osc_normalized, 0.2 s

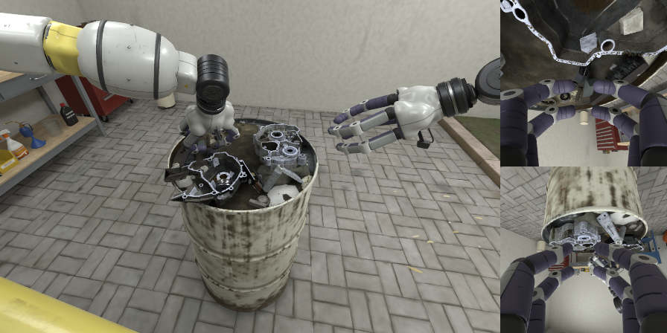R 802 -81 1066, 18 78 -60, -97 22 0, 45, tips 30 -35 234, 29 36 235, -29 35 235, -29 -35 234. L 799 384 945, 38 32 -87, -64 77 0, 34, tips 30 30 211, 29 -29 211, -29 -29 210, -29 29 210. Camera 152 24 1434, 73 22 -65, 28 -96 0

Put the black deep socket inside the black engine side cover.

[0.000, 0.000, 0.000, 0.000, 0.000, 0.000, 0.56, 0.000, 0.000, 0.000, 0.000, 0.000, 0.000, 0.000, 0.000, 0.000, 0.000, 0.000, 0.000, 0.001, 0.003, -0.149, 0.000, 0.000, 0.000, 0.66, 0.000, 0.000, 0.000, 0.000, 0.000, 0.000, 0.000, 0.000, 0.000, 0.000, 0.000, 0.000]
